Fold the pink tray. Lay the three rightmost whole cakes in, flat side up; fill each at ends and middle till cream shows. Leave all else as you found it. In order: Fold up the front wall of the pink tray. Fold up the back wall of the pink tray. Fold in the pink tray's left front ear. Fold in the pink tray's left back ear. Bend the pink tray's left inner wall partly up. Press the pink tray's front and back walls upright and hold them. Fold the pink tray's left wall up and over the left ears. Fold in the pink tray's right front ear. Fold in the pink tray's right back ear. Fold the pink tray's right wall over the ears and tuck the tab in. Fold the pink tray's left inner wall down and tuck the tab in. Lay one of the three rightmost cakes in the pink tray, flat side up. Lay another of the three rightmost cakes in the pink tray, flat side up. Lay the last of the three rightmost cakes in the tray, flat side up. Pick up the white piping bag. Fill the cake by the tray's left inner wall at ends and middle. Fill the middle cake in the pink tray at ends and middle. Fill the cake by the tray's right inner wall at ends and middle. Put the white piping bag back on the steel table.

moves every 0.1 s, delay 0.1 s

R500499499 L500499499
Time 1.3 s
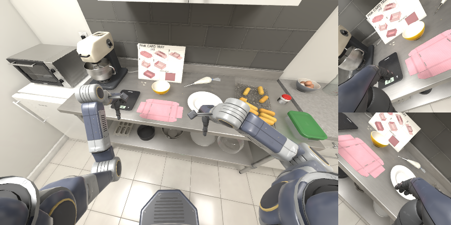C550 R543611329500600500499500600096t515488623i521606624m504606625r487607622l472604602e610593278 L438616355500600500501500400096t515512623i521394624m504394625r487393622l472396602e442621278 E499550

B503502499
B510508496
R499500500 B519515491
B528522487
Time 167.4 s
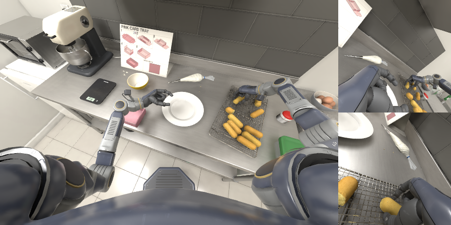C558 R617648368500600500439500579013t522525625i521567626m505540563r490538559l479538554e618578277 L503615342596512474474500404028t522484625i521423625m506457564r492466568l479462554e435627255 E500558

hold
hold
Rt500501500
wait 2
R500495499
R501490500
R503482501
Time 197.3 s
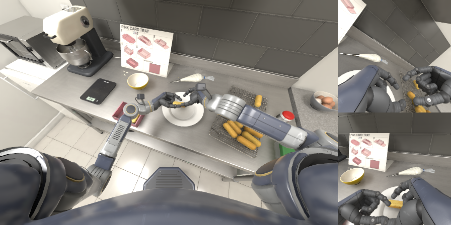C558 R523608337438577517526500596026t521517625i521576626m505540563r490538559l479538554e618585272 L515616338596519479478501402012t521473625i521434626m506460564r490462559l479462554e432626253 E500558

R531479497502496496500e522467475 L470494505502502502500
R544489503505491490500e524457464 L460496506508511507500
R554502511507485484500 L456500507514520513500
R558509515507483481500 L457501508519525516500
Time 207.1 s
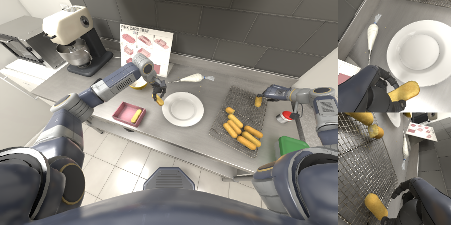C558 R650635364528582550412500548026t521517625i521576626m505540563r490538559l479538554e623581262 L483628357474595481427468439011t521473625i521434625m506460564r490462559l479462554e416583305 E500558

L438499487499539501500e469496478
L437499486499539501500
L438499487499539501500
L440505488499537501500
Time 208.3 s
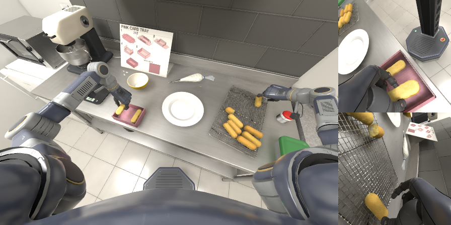C558 R650635364528582550412500548026t521517625i521576626m505540563r490538559l479538554e623581262 L434637348468594512412466534011t521473625i521434625m506460564r490462559l479462554e395584286 E500558

R496507498500501500500 L500508502492497503500
R493516497 L500517505484494506500
R495520498500501500500 L501521504487495505500
R498518499 L499522502493497502500
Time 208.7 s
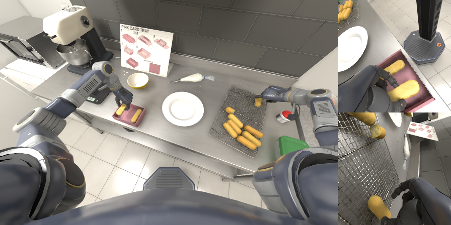C558 R649637364528582550413500549026t521517625i521576626m505540563r490538559l479538554e623583262 L435639349465594503412466534011t521473625i521434625m506460564r490462559l479462554e400583293 E500558

R499514498 L496519500
R499510497 L494514499
R498504498 L495510499
L496507500
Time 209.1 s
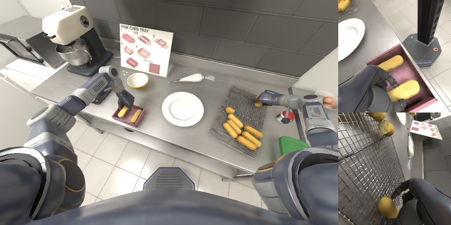C558 R649646363528582550413500549026t521517625i521576626m505540563r490538559l479538554e620586262 L433649349462592492412467534011t521473625i521434625m506460564r490462559l479462554e404585295 E500558

R499500499 L497503501
hold
R499499499
hold
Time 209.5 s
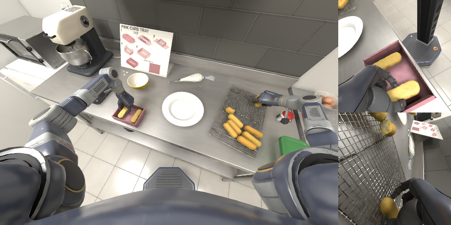C558 R648646363528582550413500549026t521517625i521576626m505540563r490538559l479538554e620587263 L432651350462592493412466534011t521473625i521434625m506460564r490462559l479462554e404586295 E500558

hold
hold
Rt500510500i500490500 L500500499
hold
hold
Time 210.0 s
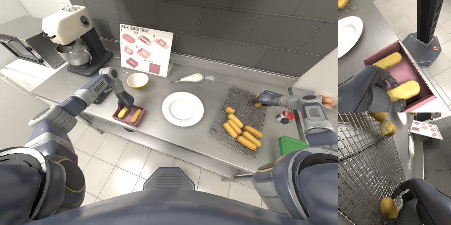C558 R648646363528582550413500549026t521517625i521576626m505540563r490538559l479538554e620587263 L432651350462592493412466534011t521473625i521434625m506460564r490462559l479462554e404586295 E500558

hold
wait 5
Lt500503500i500497500
hold
hold
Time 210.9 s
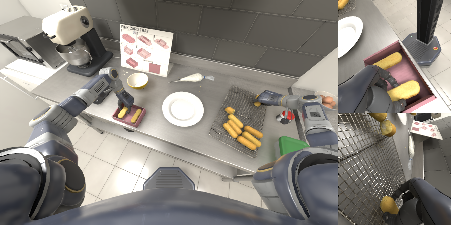C558 R648646363528582550413500549012t521526625i521567626m505540563r490538559l479538554e620587263 L432651350462592493412466534012t521474625i521434625m506460564r490462559l479462554e405586295 E500558

hold
hold
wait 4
R500495500 L499495499
R500490501e503492503 L498489499e498492502
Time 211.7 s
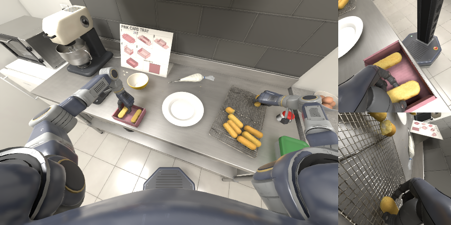C558 R648646363528582550413500549012t521526625i521567626m505540563r490538559l479538554e620587263 L432651350462592493412466534016t521476625i521431625m506460564r490462559l479462554e405586295 E500558

R501482503 L499477498e495488502
R503475504 L504466498499498500500e495486502
R504468507 L516463497494490495500e502489508
R505462510 L527467497488482489500
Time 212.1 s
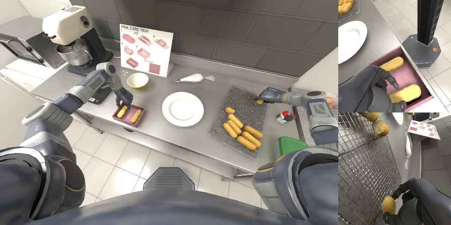C558 R649640364529582550413500549012t521526625i521567626m505540563r490538559l479538554e622583263 L433642350462592492412466533016t521476625i521431625m506460564r490462559l479462554e402581295 E500558

R505458512500501500500 L535476498483476485500
R501457512499502502500 L539484498480472483500
R483461506497506507500e506481499 L539488497480471483500
R463469498496510511500e509487483 L538489496480471483500
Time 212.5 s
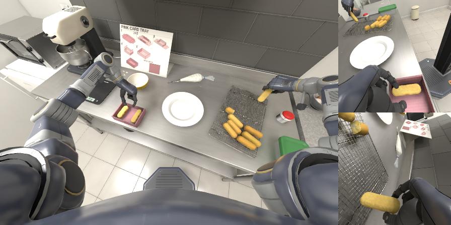C558 R651625369529582549414500550012t521526625i521567626m505540563r490538559l479538554e624574268 L446631348484593466401487510016t521476625i521431625m506460564r490462559l479462554e407583299 E500558

R450482489495512514500e508495473 L538489495480470483500
R443491485494514516500e506498473 L538489494480470482500
R441495484493515517500e505496478 L539490494480470482500
R441496485493514517500e504492482 L539491494480470483500e502536466
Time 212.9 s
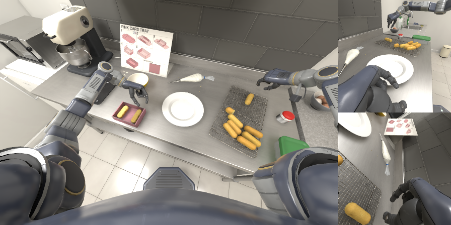C558 R631614367519591538426488566012t521526625i521566626m505540563r490538559l479538554e628570257 L468625346535573441409511460016t521476625i521431625m506460564r490462559l479462554e410594293 E500558

R442496485493514517500e504488485 L539491493480470483500
R442496484493514518500e503487490 L539491492480470483500
R442496483493514518500e503483493 L540491491480470483500
R442496484493514517500e503478497 L540491491481472483500
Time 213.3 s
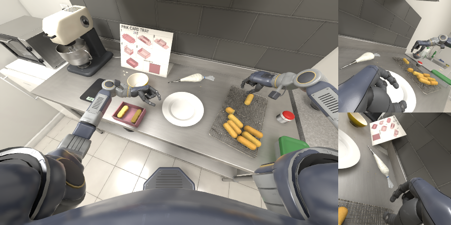C558 R605613360501597525446479582011t521527625i521566626m505540563r490538559l479538554e629565250 L488620344576540449440512421016t521476625i521431625m506460564r490462559l479462554e413611275 E500558

R443497484493515517500e502476502 L531491493486478486500
R443497484493515517500e500471509 L520494495490485491500e515511480
R444497485493514517500e499475513 L509498498495492496500e513509485
R445497485494513516500e499506510 L501500499e512506494
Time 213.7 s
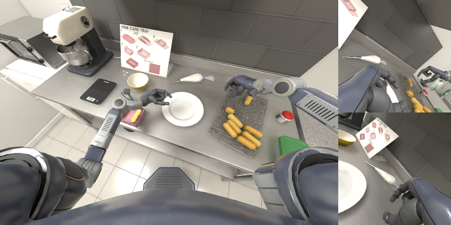C558 R579612353481597517471478593011t521527625i521566626m505540563r490538559l479538554e630553251 L502615342595513472471501404016t521476625i521431625m506460564r490462559l479462554e422622259 E500558

R444498484493514516500e498540508 Le504501499
R444497484493515517500e495551511 L499499498500500500500
R444497484494515517500 L500500498
R444497484493515516500
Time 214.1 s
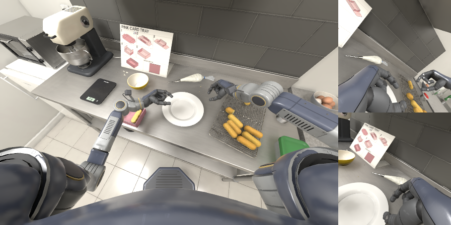C558 R554611346461591513495484599011t521527625i521566626m505540563r490538559l479538554e629565255 L503615342596512474474500403016t521476625i521431625m506460564r490462559l479462554e426624256 E500558

R445497485493514516500
R447498485494514515500e473546528
R458498487495511512500e475533524
R473498491497507508500e482521516
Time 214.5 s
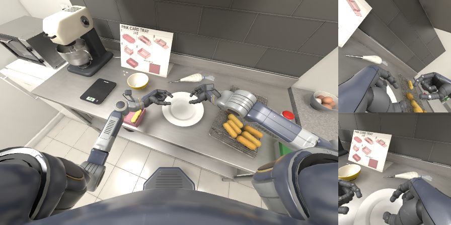C558 R532609340445582515517494598011t521527625i521566626m505540563r490538559l479538554e619587266 L503615342596512474474500403016t521476625i521431625m506460564r490462559l479462554e426624256 E500558

R488499495499503504500
R497500498
R500500499
hold
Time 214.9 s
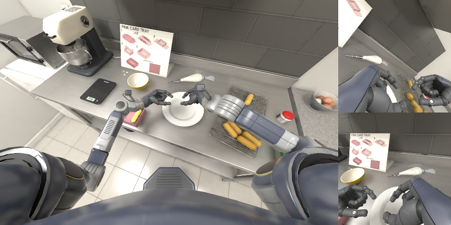C558 R522609337438577517526500597011t521527625i521566626m505540563r490538559l479538554e615593269 L503615342596512474474500403016t521476625i521431625m506460564r490462559l479462554e426624256 E500558

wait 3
R500500499
hold
hold
Lt500504500i500495500
Lt501508500i500492500
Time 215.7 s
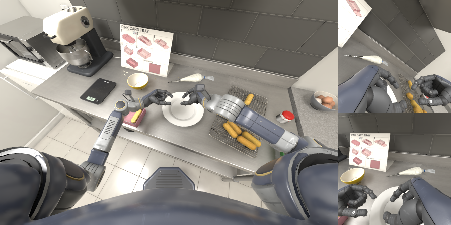C558 R522609337438577517526500597011t521527625i521566626m505540563r490538559l479538554e615593269 L503615342596512474474500403016t521476625i521431625m506460564r490462559l479462554e426624256 E500558

hold
hold
hold
hold
hold
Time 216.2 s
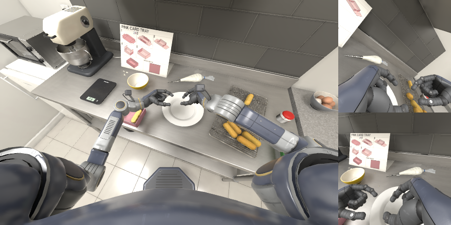C558 R522609337438577517526500597011t521527625i521566626m505540563r490538559l479538554e615593269 L503615342596512474474500403027t522484625i521423625m506460564r490462559l479462554e426624256 E500558

hold
hold
Rt500491500i500508500
Rt500490500
Ri500508500
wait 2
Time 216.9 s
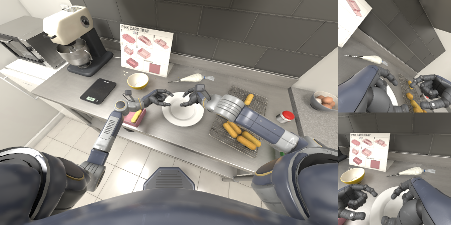C558 R522609337438577517526500597025t521517625i521575626m505540563r490538559l479538554e615593269 L503615342596512474474500403027t522484625i521423625m506460564r490462559l479462554e426624256 E500558

hold
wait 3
R511501502501497497500
R524502506502493493500
R541503510504489488500e527461480 L500499499
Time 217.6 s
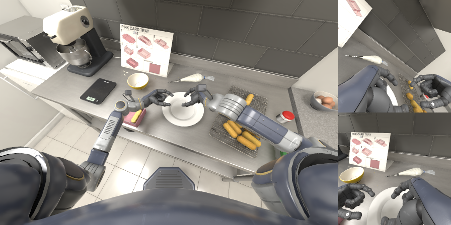C558 R526610338440579516523498597026t521517625i521576626m505540563r490538559l479538554e616592268 L504615342596512474474500403027t522484625i521423625m506460564r490462559l479462554e426624256 E500558

R555505514505485484500e530445476
R561505516506483483500
R560505517506482483500
R556505515506483484500e509447489
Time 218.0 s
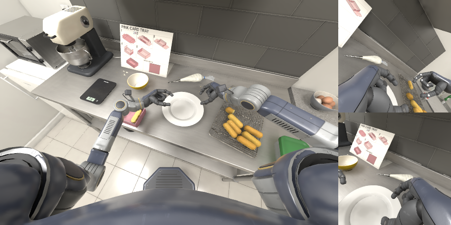C558 R550612345457590510498488599026t521517625i521576626m505540563r490538559l479538554e627570258 L503615342596512474474500403027t522484625i521423625m506460564r490462559l479462554e425624256 E500558

R553504515506485485500e504463493
R553504514506485484500e501490494
R554504514505484484500e500512495
R555505514505483484500e499522498
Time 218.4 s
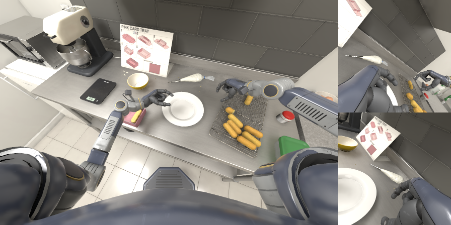C558 R576615352478597511472483594026t521517625i521576626m505540563r490538559l479538554e630555254 L503615342596512474474500403027t522484625i521423625m506460564r490462559l479462554e426624256 E500558

R557506514506482483500e498522501
R558507514507482482500e497520506
R559506515507482481500e496516512
R559506515506482481500e496510517
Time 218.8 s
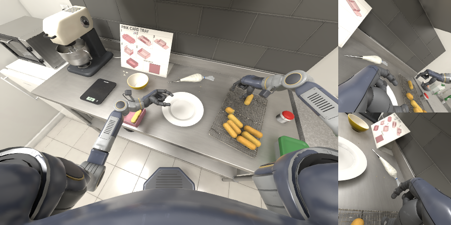C558 R602618359499599516444486582026t521517625i521576626m505540563r490538559l479538554e629565254 L503615342596512474474500403027t522484625i521423625m506460564r490462559l479462554e425624256 E500558

R560507515506483482500e495508520
R555515514506484483500e493512521
R545528511505487486500e491516522
R530535506503491490500e491517518
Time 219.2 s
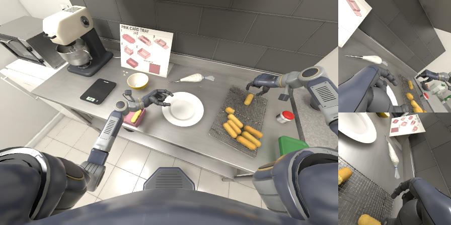C558 R628624366518595527424496564026t521517625i521576626m505540563r490538559l479538554e627570261 L503615342596512474474500403027t522484625i521423625m506460564r490462559l479462554e425624256 E500558

R512531502e492516510
R502520499e495511504
R499508499e498503503
Re499500501
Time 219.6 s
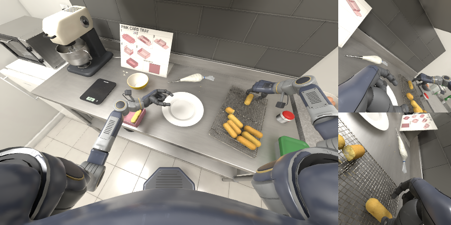C558 R634636367522593530420500560026t521517625i521576626m505540563r490538559l479538554e623576266 L503615342596512474474500403027t522484625i521423625m506460564r490462559l479462554e425624256 E500558

hold
hold
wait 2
R498497499
hold
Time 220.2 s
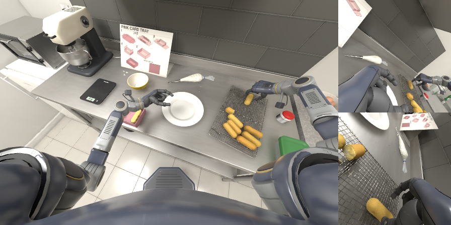C558 R634636368523593530420500560026t521517625i521576626m505540563r490538559l479538554e623576266 L503615342596512474474500403027t522484625i521423625m506460564r490462559l479462554e425624256 E500558

hold
hold
R498508498500502500500
R497517497500504500500
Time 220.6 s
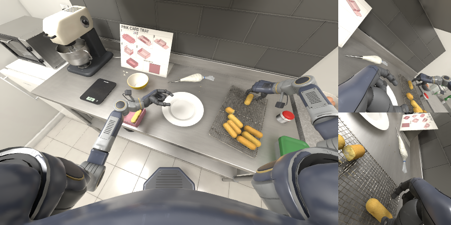C558 R634636368523593530420500561026t521517625i521576626m505540563r490538559l479538554e624576266 L503615342596512474474500403027t522484625i521423625m506460564r490462559l479462554e425624256 E500558

R498520497
R498518498
R498514499
R499511499
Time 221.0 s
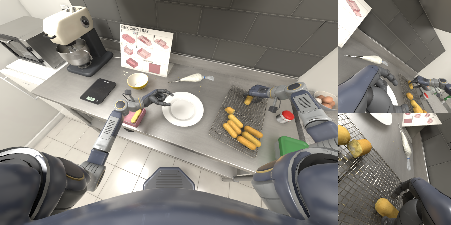C558 R633645367523593529422500563026t521517625i521576626m505540563r490538559l479538554e622581266 L503615342596512474474500403027t522484625i521423625m506460564r490462559l479462554e425624256 E500558

hold
R499501498
hold
hold
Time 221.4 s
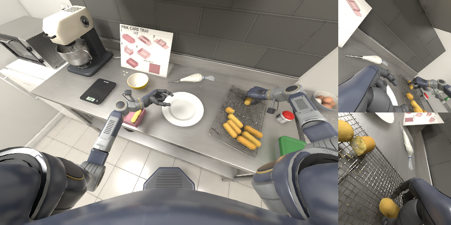C558 R633647367523593529422500563026t521517625i521576626m505540563r490538559l479538554e621582266 L503615342596512474474500403027t522484625i521423625m506460564r490462559l479462554e425624256 E500558

Rt500509500i500493500
Rt500513500i500490500
Ri500490500
Ri500493499
Ri500496499
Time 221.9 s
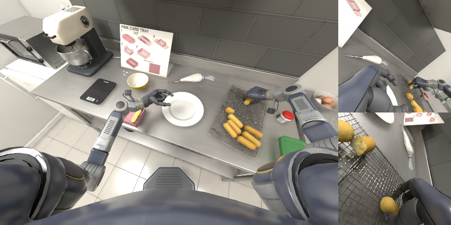C558 R633647367523593529422500563012t521527625i521567626m505540563r490538559l479538554e621582266 L503615342596512474474500403027t522484625i521423625m506460564r490462559l479462554e425624256 E500558

hold
hold
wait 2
R499497500
R500494500
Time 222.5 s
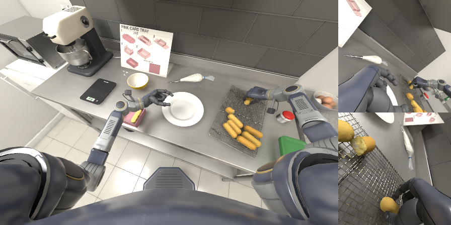C558 R633647367523593529422500563009t521528625i521565626m505540563r490538559l479538554e621582266 L503615342596512474474500403027t522484625i521423625m506460564r490462559l479462554e425624256 E500558

R500489501
R501485502e502491502
R502480503e503487503
R503476504e503486505
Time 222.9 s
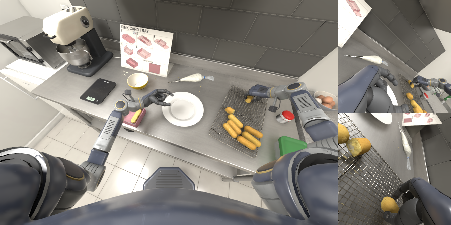C558 R634643368524593529422500563009t521528625i521565626m505540563r490538559l479538554e622580267 L503615342596512474474500403027t522484625i521423625m506460564r490462559l479462554e425624256 E500558

R505471506e502485507
R506468508e501483510
R505465510e500481513
R502463510500502501500e500482511
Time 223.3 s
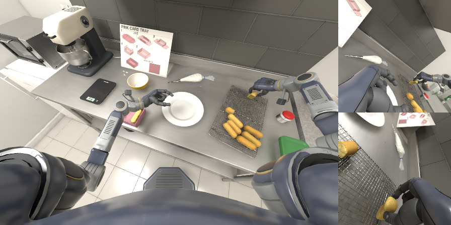C558 R636631371524593529422500563009t521528625i521565626m505540563r490538559l479538554e623573270 L503615342596512474474500403027t522484625i521423625m506460564r490462559l479462554e425624256 E500558

R486468503499506506500e504485500
R469476494497509510500
R459485488496511512500
R454491485496512512500e507494480
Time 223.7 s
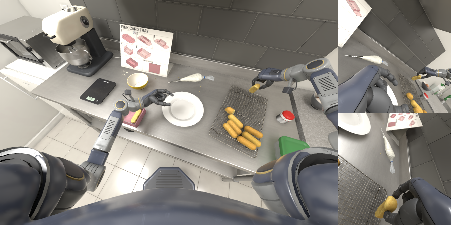C558 R633619373519595526426497568009t521528625i521565625m505540563r490538559l479538554e625567269 L503615342596512474474500403027t522484625i521423625m506460564r490462559l479462554e425624256 E500558

R451495483496513513500e506495481
R451495483496513513500e505494483
R451496484496512513500e504493487
R452495484496512514500e503491491
